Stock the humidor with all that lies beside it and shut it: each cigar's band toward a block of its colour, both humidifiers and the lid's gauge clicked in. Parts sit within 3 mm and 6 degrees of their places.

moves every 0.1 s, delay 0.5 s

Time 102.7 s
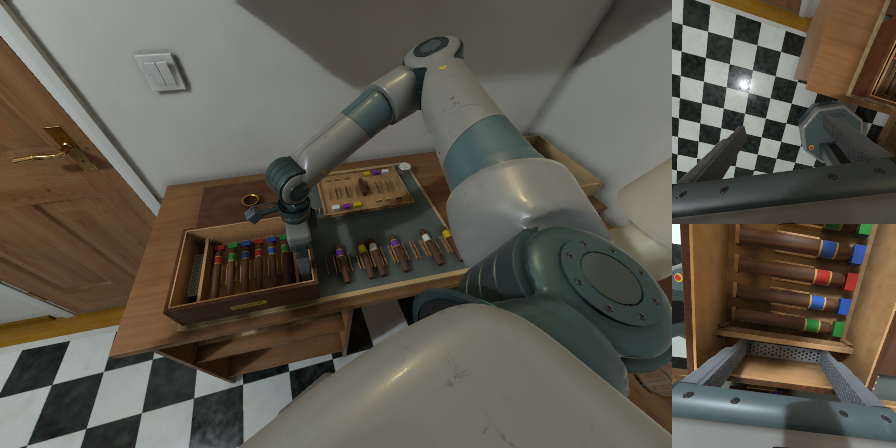C550 R478642339500600500479500598119e546543379 L360585262500600500580500560128e361493181 E463550

R502500499
R502499499
hold
hold
hold
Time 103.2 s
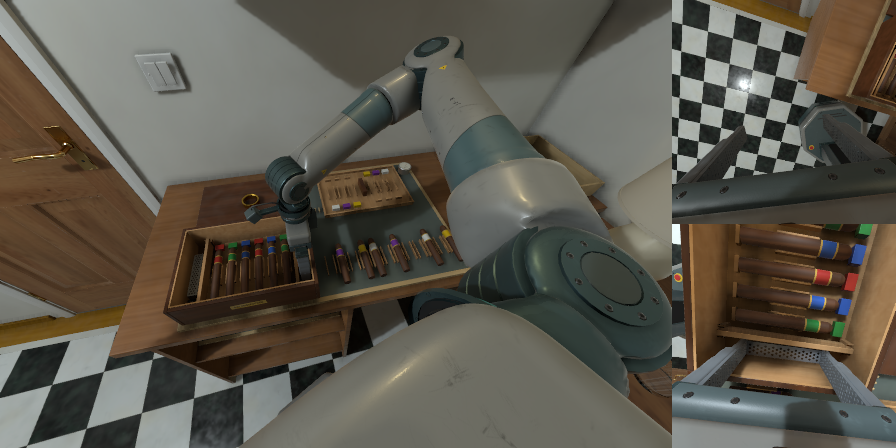C550 R478641339500600500479500598119e546543379 L360586263500600500580500560128e361493182 E463550

hold
R501499499499500500510
hold
R501499500
hold
R501492500
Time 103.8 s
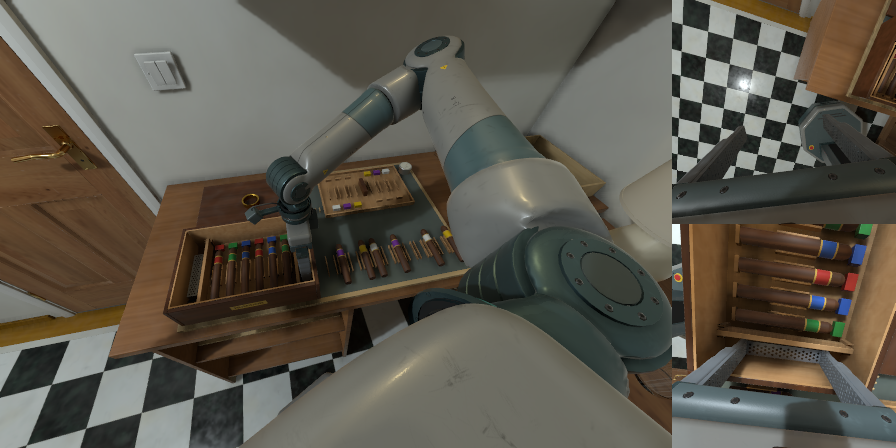C550 R478641339500600500479500598119e547543378 L361585262500600500580500560128e361493180 E463550

R501479500e501484498
R500461500
R500443500
R505436505500504500500
R512438515500511500500e529464491
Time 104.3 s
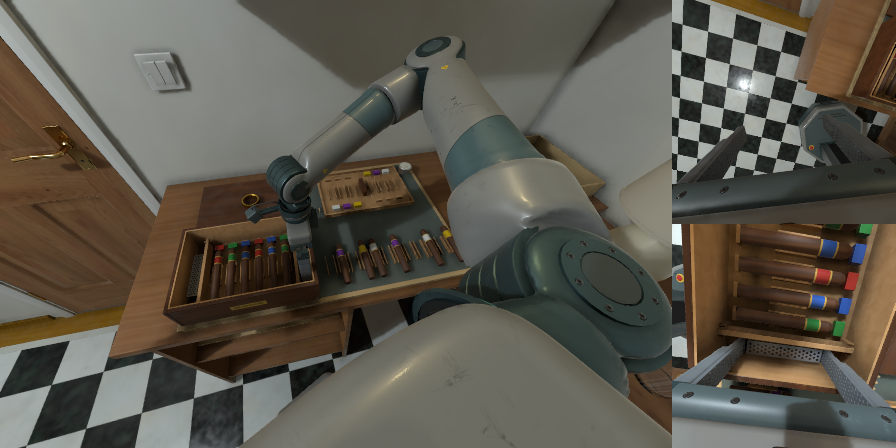C550 R478641339500600499479500598128e547543378 L360585262500600500580500560128e361493180 E463550

R522454532500521499500
R531473548500530499500
R539490559500537500500
R543501565500540500500e559512489
R544507566500541500500e553514488
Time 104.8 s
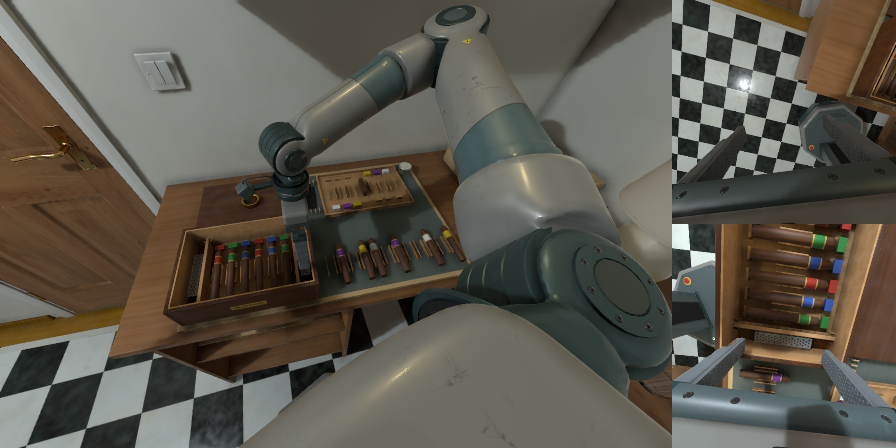C550 R479623340499600500481500598128e551532377 L361585262500600500580500560128e361493180 E463550

R543512566501541499500e543515489
R542517565501541499500e536517490
R542520564501541499500e529516491
R541522564501541500500e524515492
R542522564501540500500
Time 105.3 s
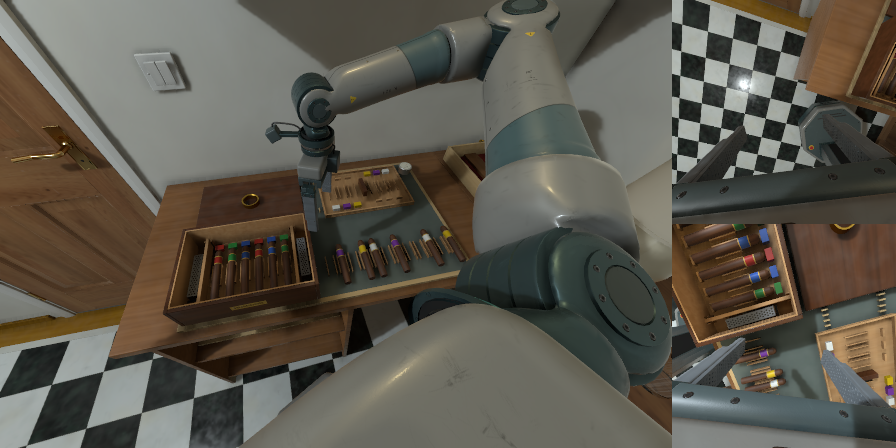C550 R492614361499600499527501596128e573529372 L360585262500600500580500560128e361493180 E463550

R541522563501540500500
R540522562501538499500
R534522553501533499500
R524523537501523499500
R513519521502514500500
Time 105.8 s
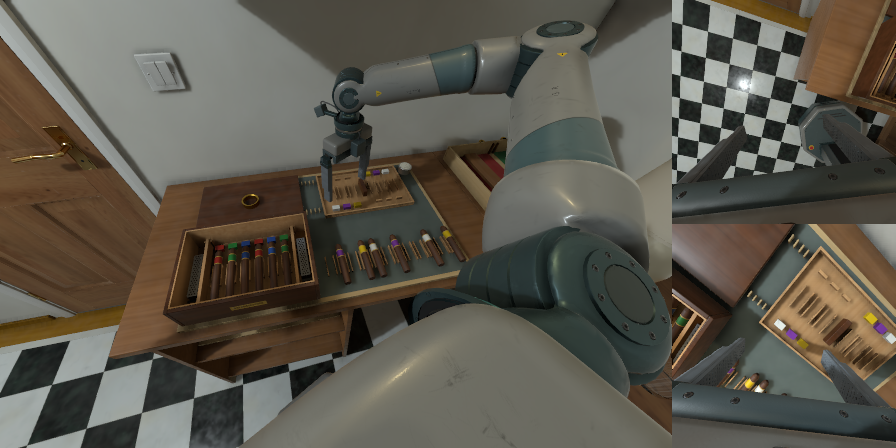C550 R509622388500600499576501565128e589535368 L360585262500600500580500560128e361493180 E463550

R506512508
hold
hold
R500499499
hold
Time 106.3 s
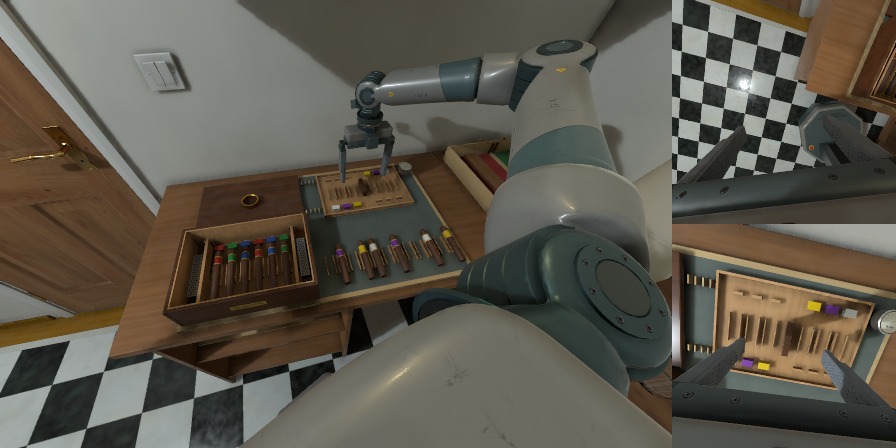C550 R523631409500600499597501524128e593541366 L360585262500600500580500560128e361493180 E463550

hold
hold
R499499499
R498498498
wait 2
R500499499
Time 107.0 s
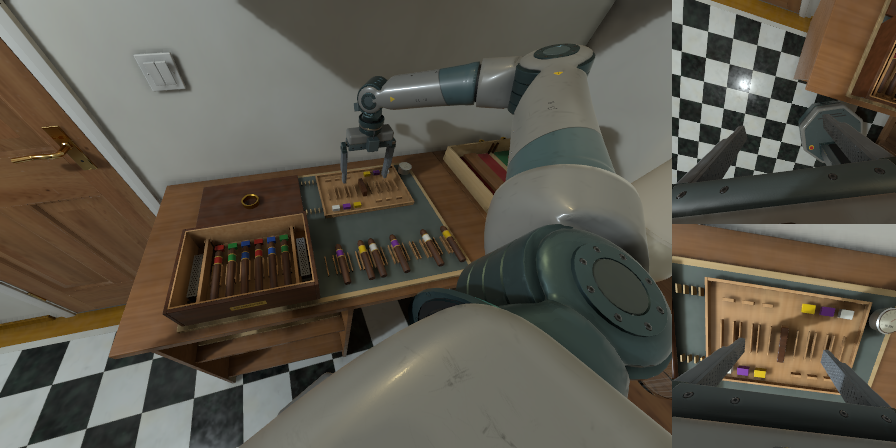C550 R524633411500600500598500520128e593542366 L360585262500600500580500560128e361493180 E463550

Re495495502
hold
R500499499500500500460
R500503499500500500460
R500507499500500500460
R500511499500499500460
